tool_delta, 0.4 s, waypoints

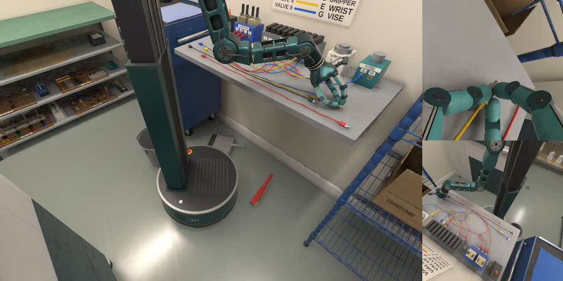R 451 482 647, 47 60 -64, -52 -40 -76, 5, tips 0 -10 148, 9 5 153, -11 6 150. Base. Camera 1391, -2 72 69, 100 3 0

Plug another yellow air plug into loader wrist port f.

R533490467524514479507t500520486i500500500m529483475 B500500500
